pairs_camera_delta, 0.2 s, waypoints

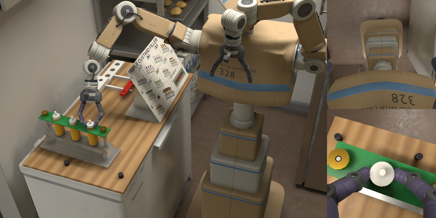R -308 60 1853, -3 99 10, -99 -4 13, 26, tips 0 -21 146, 0 21 146. L 255 -122 1660, 5 78 63, -93 -19 31, 126, tips 0 75 146, 0 -74 147. Base. Camera 1390, -5 -78 -63

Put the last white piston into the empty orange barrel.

R: position x=+1 y=+5 z=+4 rotation rx=-0.1 ry=-0.1 rz=+0.0 grip=-15 thumb thumb_x=+0 thumb_y=+13 thumb_z=-5 index index_x=+0 index_y=-18 index_z=-7 | L: position x=+0 y=+0 z=+0 rotation rx=+0.1 ry=+0.0 rz=+0.0 | base forward=+0 left=+0 turn_left=+0.0
